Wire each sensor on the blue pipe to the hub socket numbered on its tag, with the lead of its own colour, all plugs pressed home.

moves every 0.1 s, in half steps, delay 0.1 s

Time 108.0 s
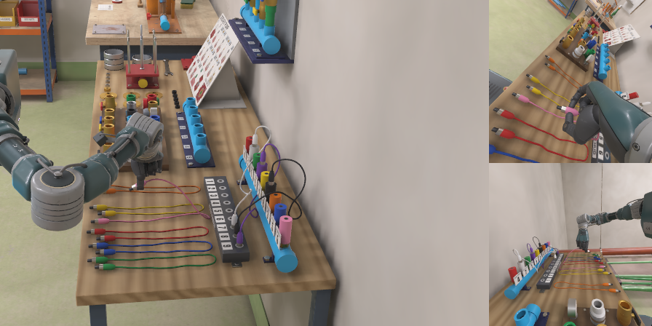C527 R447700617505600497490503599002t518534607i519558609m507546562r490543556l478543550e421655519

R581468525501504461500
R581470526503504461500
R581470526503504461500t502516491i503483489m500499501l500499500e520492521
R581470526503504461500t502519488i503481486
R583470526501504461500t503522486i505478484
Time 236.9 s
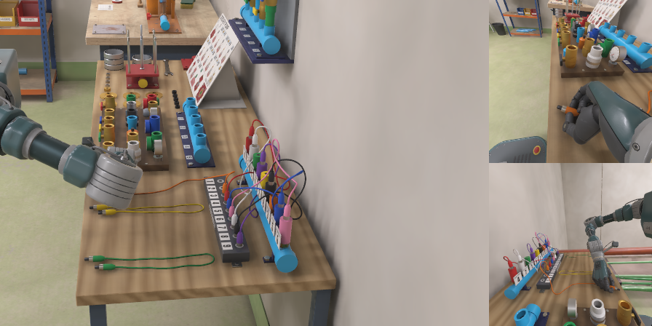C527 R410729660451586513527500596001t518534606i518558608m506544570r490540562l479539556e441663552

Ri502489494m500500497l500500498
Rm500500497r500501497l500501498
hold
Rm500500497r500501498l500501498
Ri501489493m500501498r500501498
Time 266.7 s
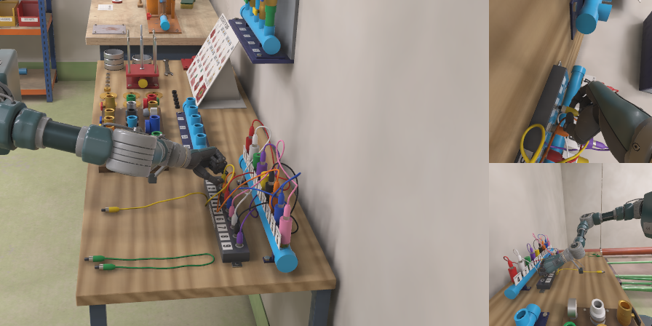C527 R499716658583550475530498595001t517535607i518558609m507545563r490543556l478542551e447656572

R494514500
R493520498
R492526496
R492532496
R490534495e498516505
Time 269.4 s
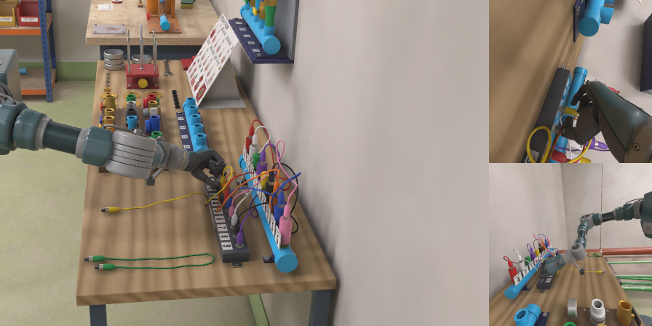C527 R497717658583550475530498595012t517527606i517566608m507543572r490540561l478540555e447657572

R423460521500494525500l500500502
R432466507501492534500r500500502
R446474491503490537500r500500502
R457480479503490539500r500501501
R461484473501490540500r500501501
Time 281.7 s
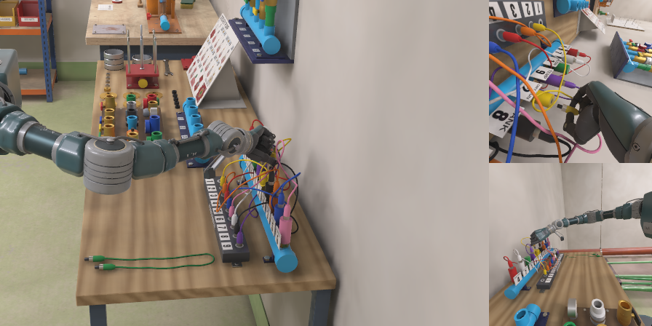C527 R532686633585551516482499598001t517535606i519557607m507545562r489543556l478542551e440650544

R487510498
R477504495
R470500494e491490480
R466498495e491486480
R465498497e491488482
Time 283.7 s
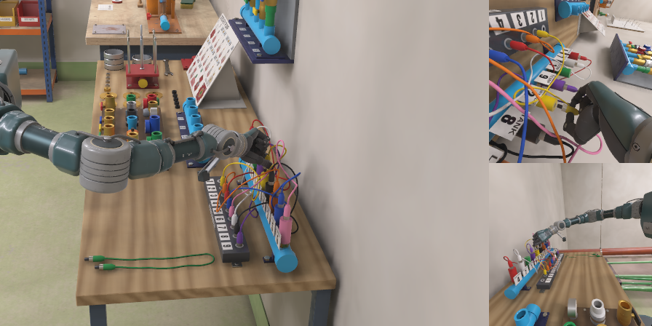C527 R528687632585550516482499598001t517535606i519557607m507545562r489543556l478542551e439648541

R498508501
R496506501
R497504503
R500502506
R503502508
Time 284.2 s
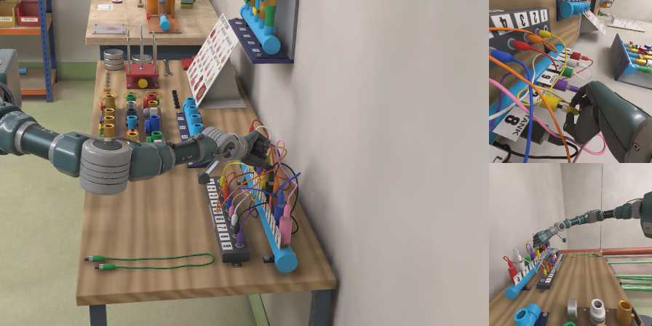C527 R529688632585550516482499598001t517535606i519558607m507545562r489543556l478542551e439649541

R505502507
R499504503
R493504498
R491504499
hold
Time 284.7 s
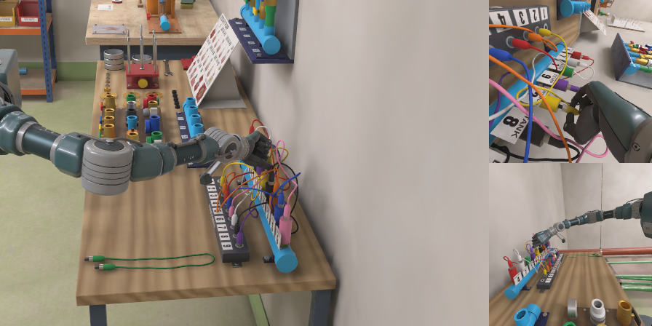C527 R529689632585550516482499598001t517536605i519558607m507545562r489543556l478542551e439650542

R496502499
R496502499
hold
R491504499
R489508498
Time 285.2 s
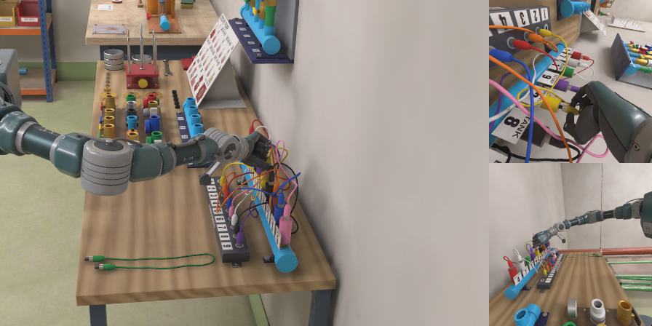C527 R529689632585550516482499598001t517536605i519558607m507545562r489543556l478542551e439650542

R490510497t505525484i507474478
R492514496
R492520496
R494528494
R494534494498500501500e497514499
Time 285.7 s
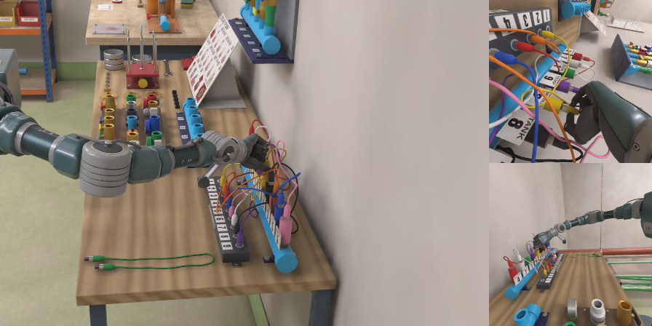C527 R528691632585550516482498598001t516536606i518558608m507545562r489543556l478542551e439650541

R493536492e497514499
R492536490t505525482i506474480e497514497
R492534490e497514497
R495532491e497510497
R497528492
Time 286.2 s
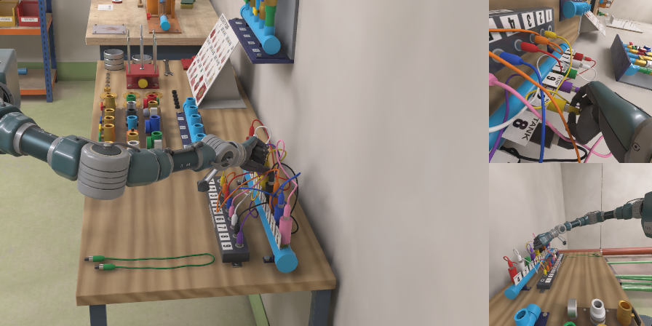C527 R528692632586549517482497598000t513537604i518560608m507545562r489543556l478542551e438652541

R497514499
R497498503
R497496503
hold
hold
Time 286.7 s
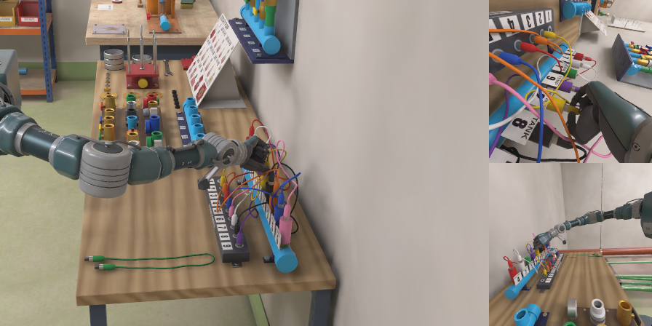C527 R529692632585550516482498598000t515537604i518560608m507545562r489543556l478542551e438651541

R496498501t503513492i503484491
Rt499500500i500499500
R496498501t500499500i500501500
Rt500499500i500501500
Rt500498500i500501500
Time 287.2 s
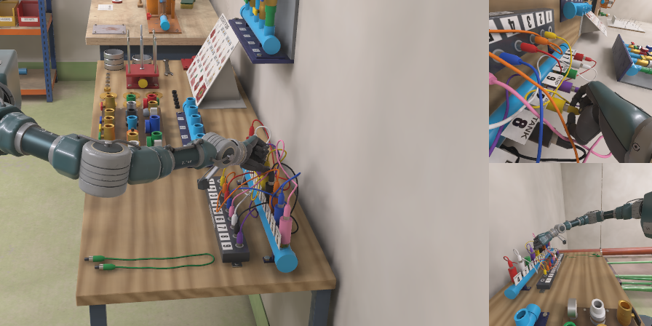C527 R528692631585550516482499598003t515535605i518562609m507545562r489543556l478542551e438650541

Rt500497501i500501500
Rt501493502i499505499m500499504r500498503l501498502
Rt502494501i499505499m500499506r501497504l501498503
Ri499503499m500500507r500498506l501498506
Rt502498500m500500506
R492496501t502498500i500499500m500500502l500499503
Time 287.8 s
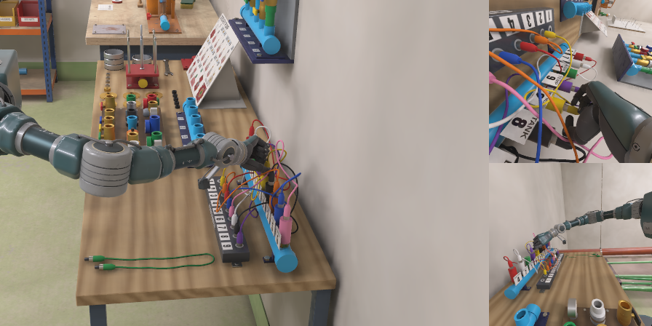C527 R529692632585550516482499598011t516529606i517567608m507544568r490540560l479540555e439650541

R473486497m500500503r500500502l500500502
R451476494499500503500m500500504r500500502l500500502
R426464490498500513500r500500502e477464459
R412462486497500527500r500500502e474462456
R417472476497502533500t500501500
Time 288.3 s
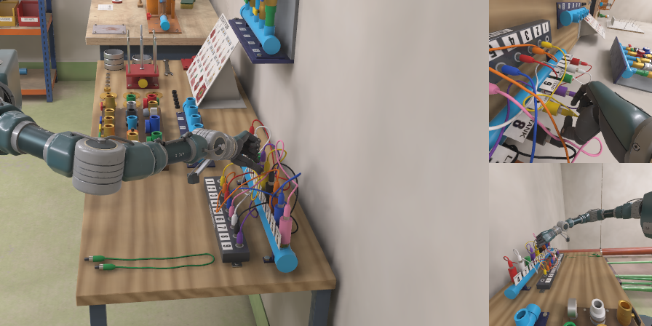C527 R520688630583553515482499598013t518527606i517566608m507544574r490540565l478539559e435645535

R427494466494502538500
R438506456495500540500
R442516450495500540500
R443520448495500540500
R444520450495500540500
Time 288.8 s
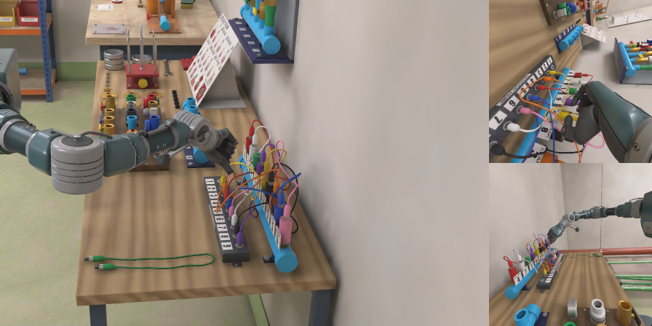C527 R501687619562578511484498599012t518528606i517566608m507544574r490540566l478539559e428641525

R446522449495500540500
R447522447495502540500
R447522447494502538500
R447522447494502538500
R445524447494500538500
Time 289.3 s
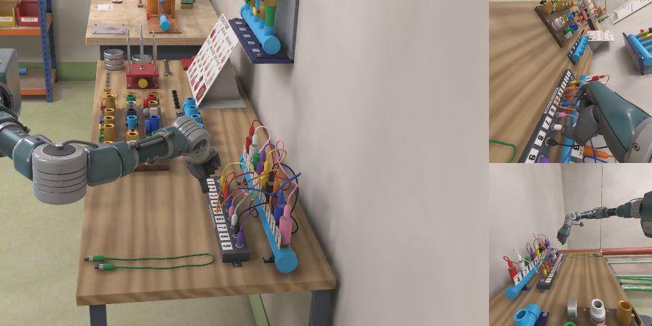C527 R486694604530595507486498599012t518528606i517566608m507544574r490540566l478539559e422642518

R443526448495500540500
R438532445494502538500e481498481
R431540444492502539500e476498479
R428544445494502536500e474506480
R426548446496502535500
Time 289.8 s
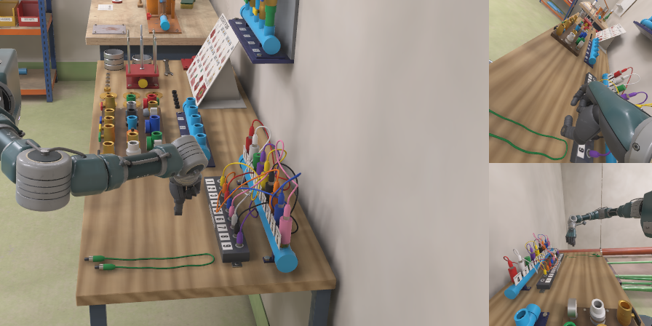C527 R469702588496600501488498599012t518528606i517566608m507544574r490540566l478539559e416643513

R424548446496500535500
R422550447493500534500
R424548446493500534500
R427546449495502534500
R440540457497502527500
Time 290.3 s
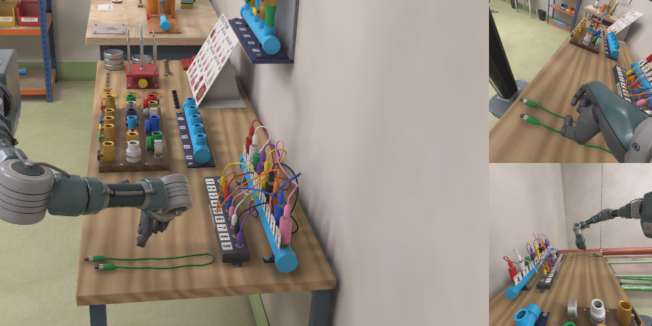C527 R448715573465593496489500599012t518528606i517566608m507544574r490540566l478539559e408647508

R455530467497500520500
R475514483498500511500
R490504497
hold
hold
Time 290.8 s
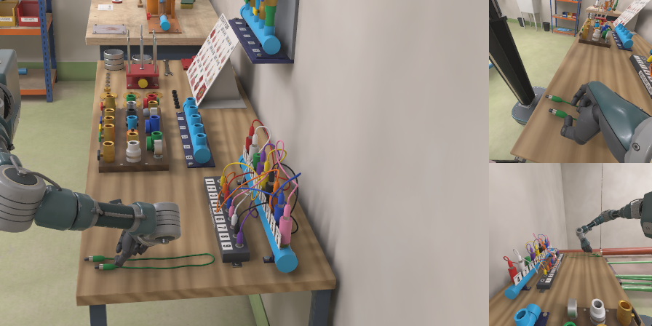C527 R438721566450587495490500599012t518528606i517566608m507544574r490540566l478539559e404649506

hold
hold
R500500500
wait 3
R488508502
R477518500
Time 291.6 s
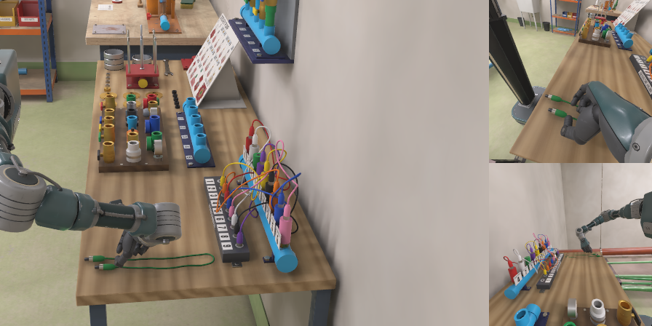C527 R439722566450587495490500599012t518528606i517566608m507544574r490540566l478539559e404649506

R472524499
R474528499e495500498
R481526500
R487522500
hold
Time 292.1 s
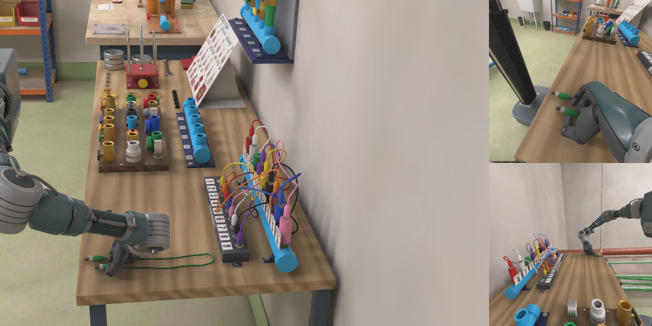C527 R433728565450587495490500599012t518528606i517566608m507544574r490540566l478539559e403649505

R496504499
hold
hold
hold
Rt500503500i501496500
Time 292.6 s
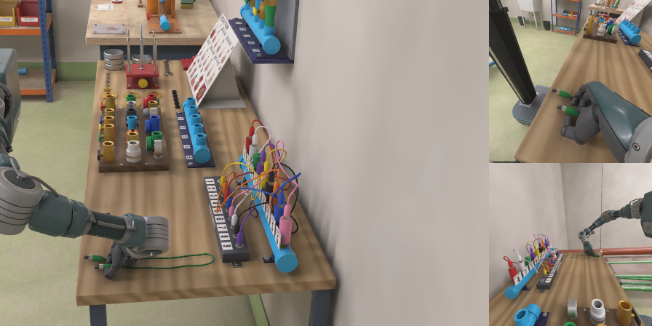C527 R433730565450587495490500599012t518528606i517566608m507544574r490540566l478539559e403650505

Rt500505500i501495500
hold
Ri500495500
Ri500495500
Rt499502500i500495500
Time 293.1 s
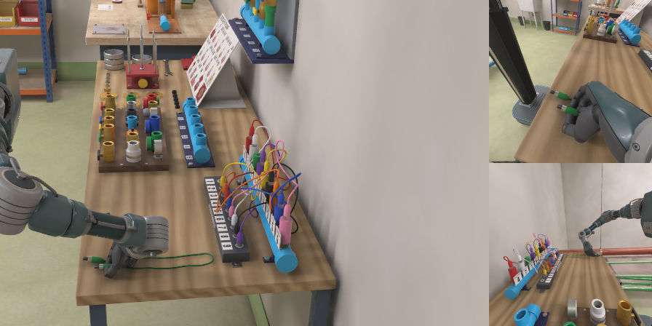C527 R433730565450587495490500599004t518533606i518560608m507544574r490540566l478539559e403650505

Rt500504498i501494497m500500499
Rt502514492i503486491m500500497r500500497l501500498
Rt503522486i505479485
Rt503523486i505478485m500500497r500500497l501501497
Rm500500497r500500497
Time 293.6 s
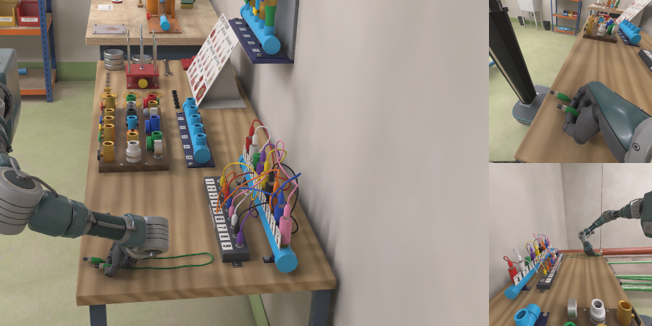C527 R433730565450587495490500599001t518534605i518558608m507544572r490540563l479539557e403650505

Rt502518489i504481488m500500497l501500498
Rt502520488i504480487m500500497r500500497l500500498
Rt502522486i505478484m500500497l500500498
Rt503523485i505477483m500500497r500501497l500500498
Rm500500497r500501497l500501498
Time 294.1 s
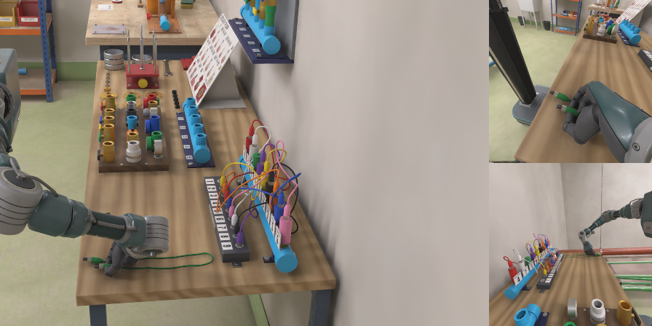C527 R433729565450587495490500599001t518535606i518558609m507544567r490540560l479540554e403650505

Rm500500497l500501498
Rr500501498
R499498503t503526482i506475480m500501498l500501499
R500478506499500496500t504528480i507473478r500501499l500501499
R505456513499502492500t503527481i506474479r500501499
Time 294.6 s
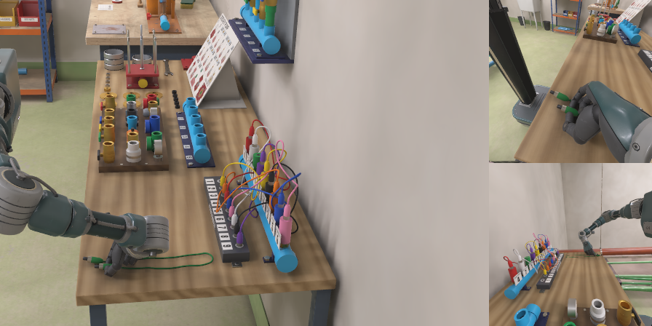C527 R433729565451587495490500599001t518535606i518558609m507545563r490542556l478541551e403650505

R515446531498504482500t503523484i506476482m500501499l500501499
R526448550496506472500t502519488i504479486m500501498r499501498l500501498
R532452561496508465500t502515491i504483489
R533456563496508463500t501514492i503484490r500501499
R532460561496508463500m500499501l501499501
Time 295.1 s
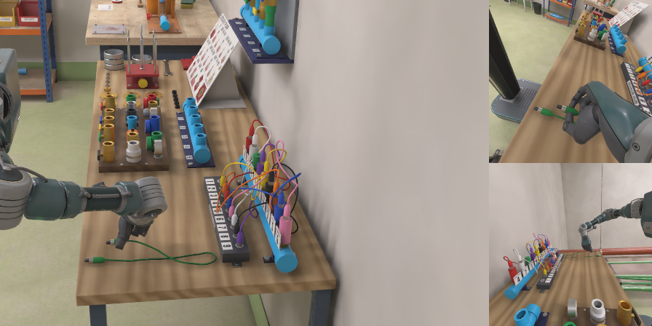C527 R440717576471596494495504600002t518535607i518558609m507546561r490543554l478543549e400646503

R533462563497508463500
R537464568497508463500e522488509
R540466573496508463500e538484518
R546472581496508465500
R550480586497506467500r499500501
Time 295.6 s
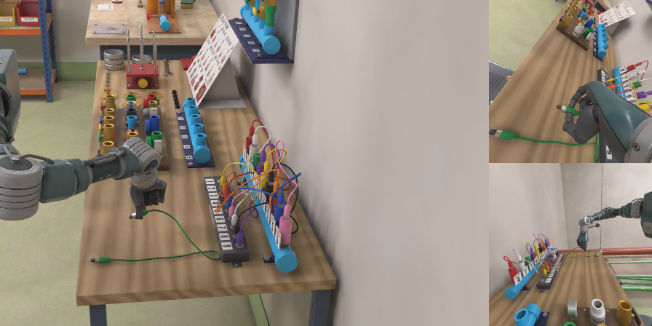C527 R451707593503600492505508600001t518535607i519558609m507545562r490543555l478542550e405643506

R553486590496506470500t502516491i503483489m500500501
R553488590496506470500t502519489i503481487
R553488590498506469500t503521486i504478484
R553488590498506469500t504524484i506476482
R553488590498506471500t504526481i506474479e565498575
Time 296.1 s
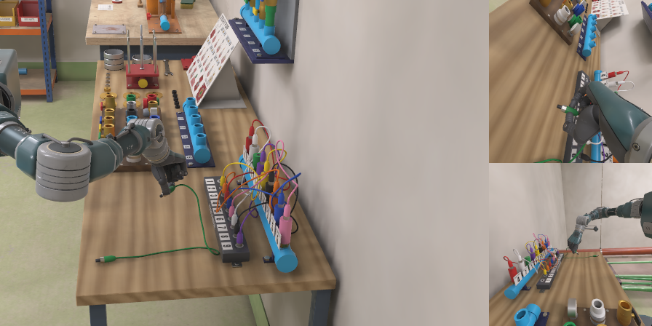C527 R466704617530595488512508599001t518535606i519558609m507545563r489543556l478542550e424641520

R553490590496506472500t505528478i507473476
R555490589496506470500
R555488589496506470500t504528479
R555490589496506470500
R555492589496508470500
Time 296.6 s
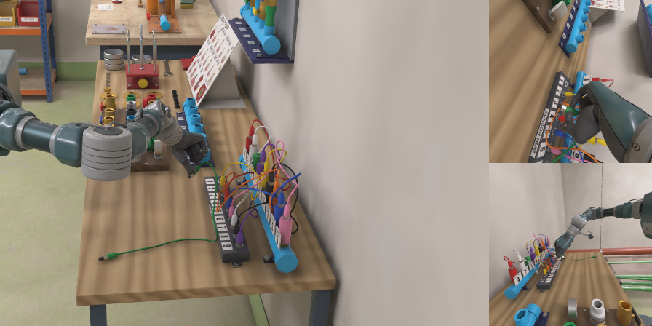C527 R482700641553583484519507598001t518536606i518558609m507545563r489543556l478542550e439642542

R555492589498508469500
R554492587498506469500e526514597
R550500582495506468500e519518595
R542512572494508466500e512528587
R523542547494508466500
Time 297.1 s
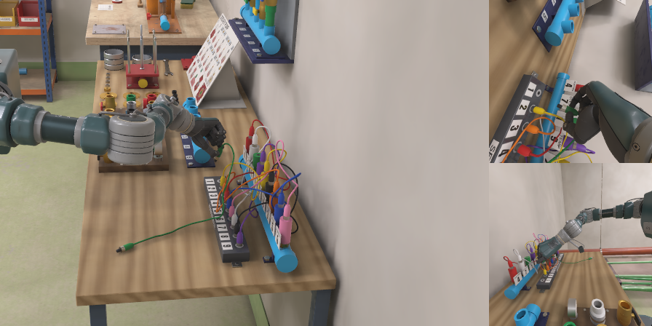C527 R496698664572565478527503596001t518536607i518558609m507545563r489543556l478542550e447646568

R502564518495506468500
R492570501498504477500
R495558498t503525482i506474480m500500499
R497534499t502521486i505477484m500501498r500501498l500501499
Rt502517489i504481487
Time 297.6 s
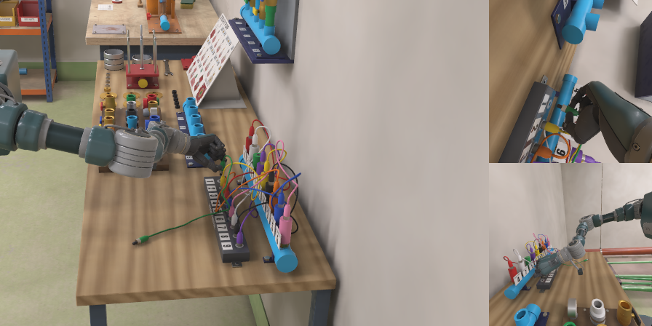C527 R498712668582550474531499595001t518535607i518558609m507545562r489543556l478542550e447660579

Rt501514492i503484490r500501499
hold
Rm500499501r500500501l500499501
hold
hold
hold
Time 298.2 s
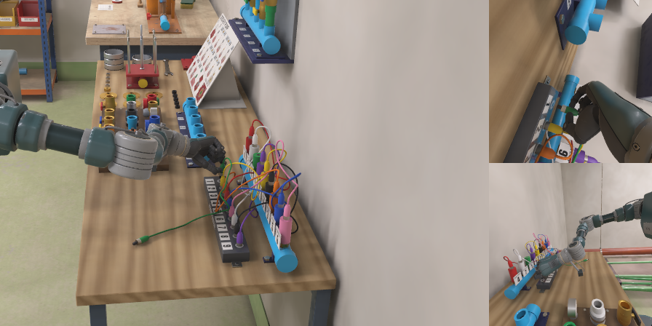C527 R498712668582550474531499595001t518535607i519558609m507545562r490544555l477542550e446661579

R494506500
R490514501
R492516501e499502503
R496510501e499500504
R501504502
R503502501
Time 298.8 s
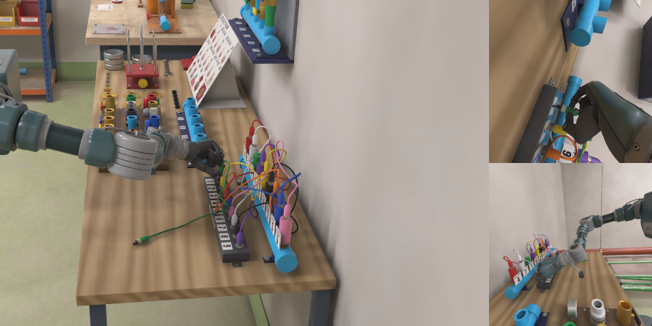C527 R497715668582550474531499595001t518535607i519558609m507545562r490544555l477542550e446661579

R507502502t503517490i503482488m500500501l501500500
R507504502t504520487i504480485
R501504502t503516490i503483488
R494504500i503484489
R492504503t502519488i504481487
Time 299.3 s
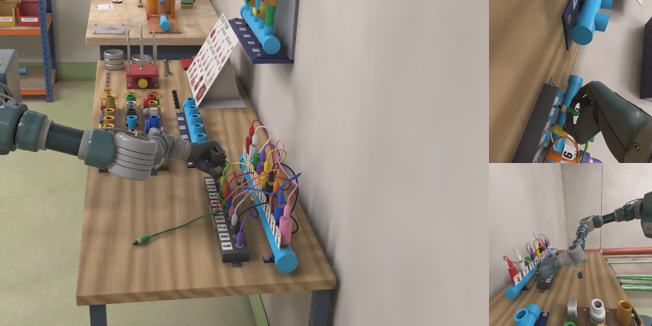C527 R498716668582550474531499595001t518535607i518558609m507545563r490544555l478542550e446662579

Rt503522486i505479485
Rt504524484i505477482
Rt504527481i506475479
Rt505529479i507473477
R496502501
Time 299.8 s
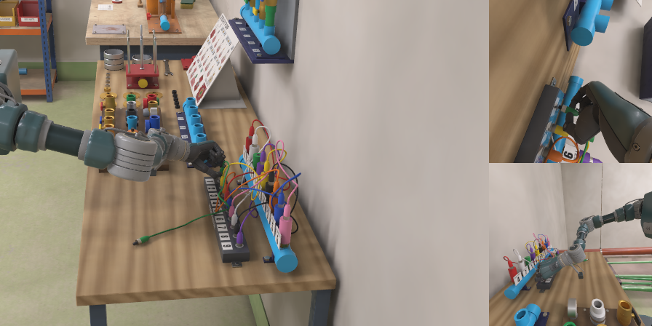C527 R498716668582550474531499595001t517535606i518558609m507545563r490544555l478542550e446662580

R492504501
R489508500t505528478
R489512500
R491516499
R491524499
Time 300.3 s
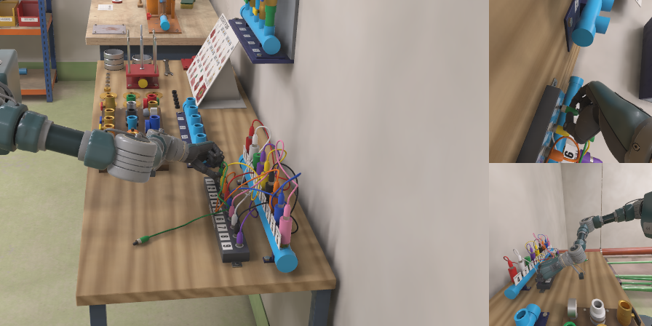C527 R497717668583550474531498595001t517536606i518559609m507545563r490544555l478542550e446663579

R492530496
R492536496t506526480i508471476
R490534495
R487534494
hold
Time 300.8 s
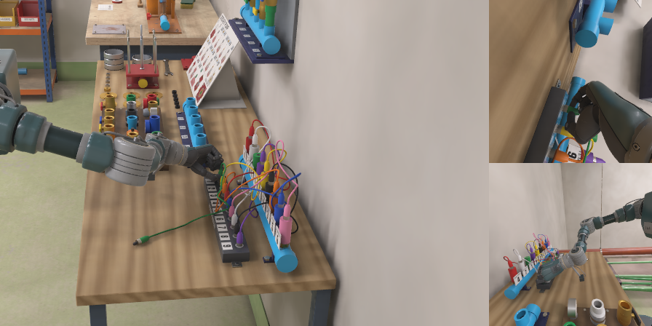C527 R497719668583549474531497595000t515537605i518560610m507545563r490544555l478542550e445665579

R491528493
R494520494
R497504499e503488503
R499494503e504486505
R499494503
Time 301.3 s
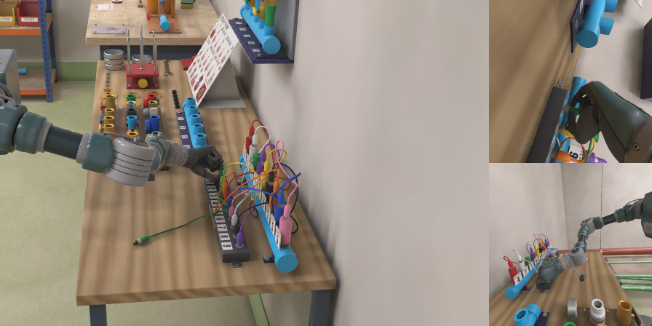C527 R497719667582550474531498595000t515538605i518561609m507545563r490544555l478542550e445665579

hold
Rt505523483i507472479m500500499
Rt504519487i506475483m500501498r500500499l500501499
Rt503516490i505478487r500501498
Rt503513492i504482490r500500499
R498496501t501506497i501492496m500500501
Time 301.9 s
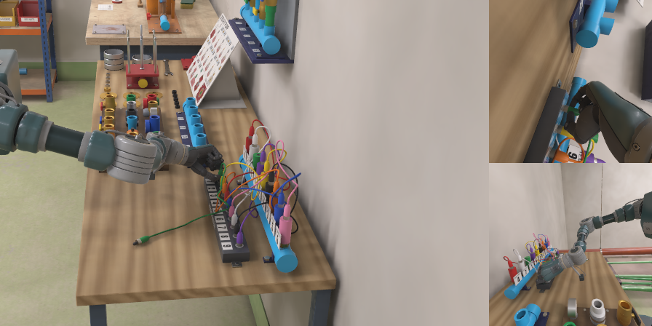C527 R497719668582550474531499595001t516537606i518560610m507546561r490544555l478543550e446664579

Rt500501500i500501500m500499501r500500501l500499501
R497496499t500500499i500502500
Rt500499499i500503499
Rt500498499i500502499
Rt500495500i500504499m500500501
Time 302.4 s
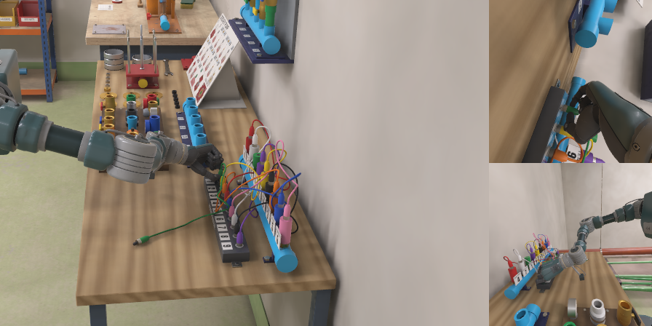C527 R497718668582550474531499595003t516536606i518563610m507545562r490544555l477542550e446664579

Rt500493501i499505499m500499505r500498503l501498503
Rt501494501i500503499m500499506r500497506l501498506
Rm500500506r500498507l501499504
R497500503i500499499m499500506r500499505l501498503
Rm499500506r500501503l501499503
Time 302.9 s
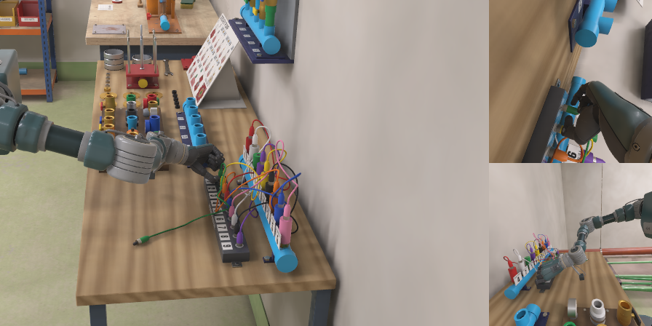C527 R497718667582550474531499595012t517528606i518567608m507544569r490541562l478540555e446664579

R496500501i500499500r500500502l501499503
Rm500500502r500500502
Rl500500502
R491496503r500499501
R470486511m500500501r500499501
R449472518498496505500
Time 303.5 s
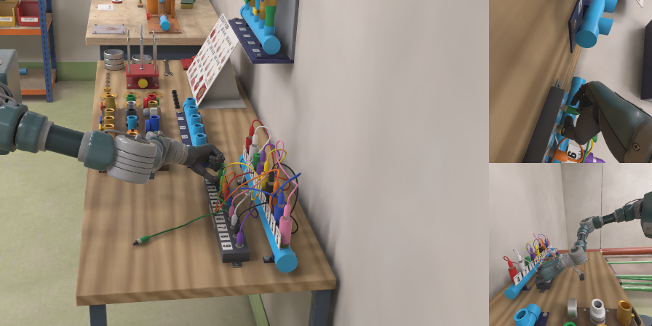C527 R496718668582550474531499595012t517528606i518566608m506544574r490541565l479539559e446664579

R432462524495492515500
R431462516493488524500e509458495
R444470497494484530500
R464476475492482532500
R475482460492482532500
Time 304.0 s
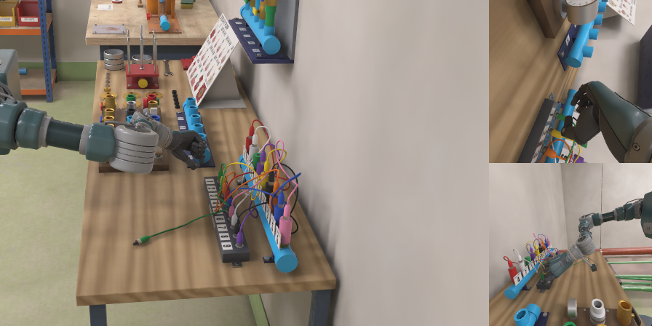C527 R481711671576561478522507597012t517528606i518566608m506544574r490540566l478539560e447656578

R482486449492484532500
R486488443493484534500
R490488442493482534500
R490490442492482532500
R490490442492482532500
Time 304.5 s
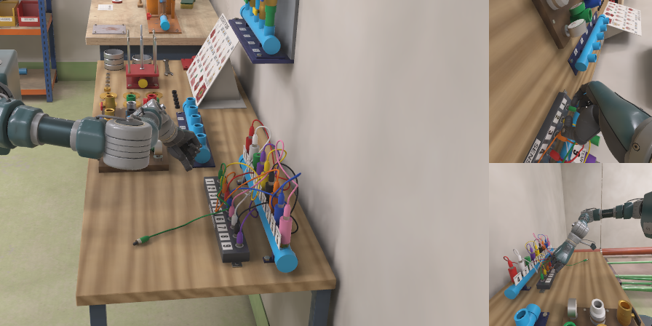C527 R476708657558580484502518598012t517528606i518566608m506544574r490540566l478539560e446645561

R490492442490484533500
R490490442490484533500
R490492442493484534500e485488465
R490492442493482534500
R488494443492482532500
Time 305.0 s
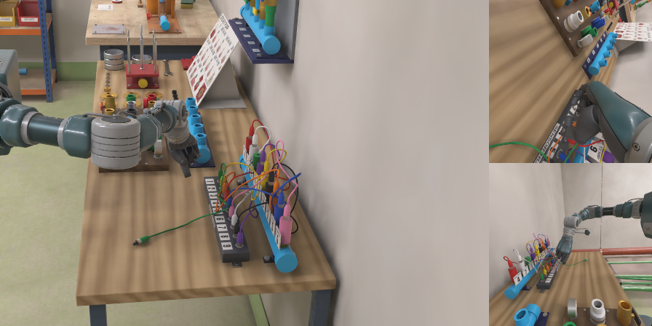C527 R473706641535593485480523595012t517528606i518566608m506544574r490540566l478539560e442639549

R487494445492482532500
R484502444490482533500
R481508445490482533500
R474516445490484533500
R471524447492484532500e499516496
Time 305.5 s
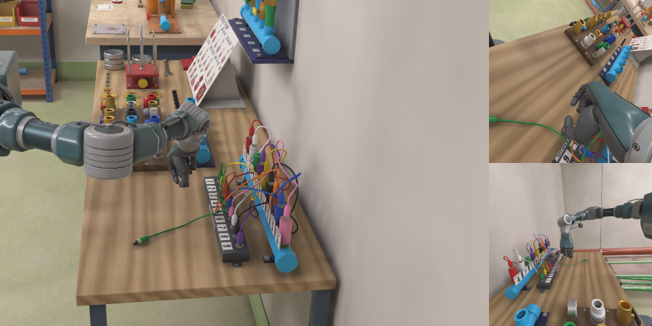C527 R469706626509598482458520589012t517528606i518566608m506544574r490540566l478539560e440642543

R469530447492482532500
R468534450490482533500
R467538448490482533500
R467536448492484532500
R466534451492484531500
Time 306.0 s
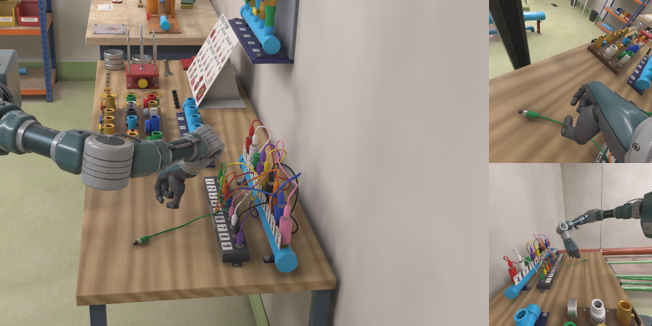C527 R461714611483595474440511579012t517528606i518566608m506544574r490540566l478539560e439648543

R469532454491484529500
R475526464493486524500
R481518475495492517500
R490508489496496508500
R495502498
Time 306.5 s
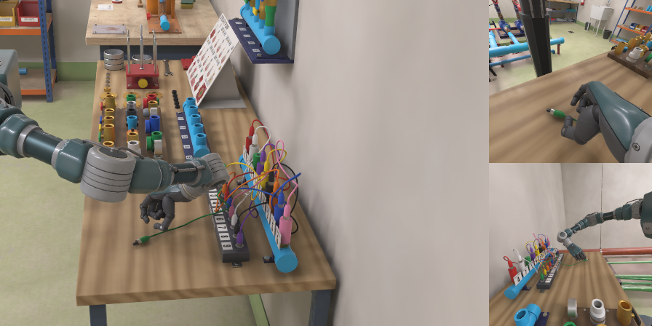C527 R453721599466587465429500571012t517528606i518566608m506544574r490540566l478539560e439655544

hold
hold
R488514491e499500496
R479530482500498500500
R478538480
